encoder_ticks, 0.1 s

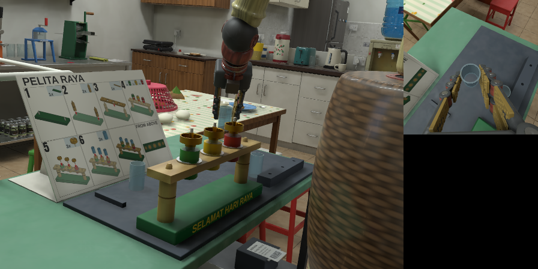R joints 15 15 65 77 -116 22 -34, 614 -250 180, 40 -46 -80, -75 -66 0, 37. Torso joints 424. Camera -76 680 410, 62 -75 -25, -75 -65 9
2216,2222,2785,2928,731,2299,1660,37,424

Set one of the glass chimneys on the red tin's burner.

2183,2136,2798,3014,744,2311,1666,33,424
